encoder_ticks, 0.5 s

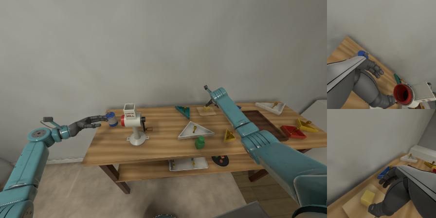R joints 45 32 -17 65 1 -71 95, 634 -498 100, 47 8 -88, 13 -99 -2, 58, tips 15 10 124, 21 83 125, 4 83 125. L joints 38 22 -4 60 96 -74 27, 570 193 169, -17 -99 0, -91 15 38, 62, tips 15 -9 124, 21 -85 126, 4 -85 125. Torso joints 379. Base. Head -14 41. Camera 128 -20 583, 73 -18 -66, -24 -97 0
2558,2412,1855,2784,2064,1237,3128,58,15,10,124,21,83,125,4,83,125,2480,2302,2007,2731,3135,1203,2351,62,15,-9,124,21,-85,126,4,-85,125,379,0,0,2048,1888,2515

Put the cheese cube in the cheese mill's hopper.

2572,2407,1848,2758,2047,1243,3132,58,15,9,124,21,83,125,4,83,125,2480,2302,2007,2730,3135,1202,2350,62,15,-9,124,21,-86,126,4,-85,125,379,0,0,2048,1889,2515
